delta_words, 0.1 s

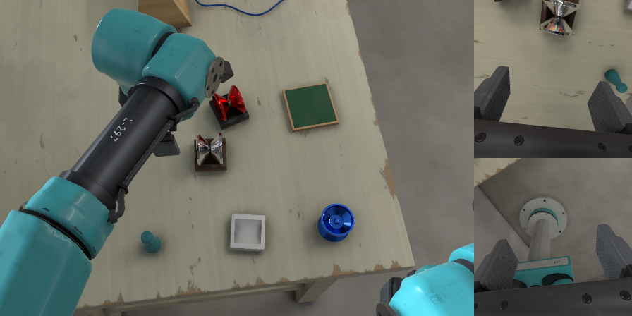R 211 566 58, 0 100 0, 99 0 -14, 94. L -114 704 360, 7 100 0, 5 0 -100, 94. Camera 862, -1 92 39, 100 1 0

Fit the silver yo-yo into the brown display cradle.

done
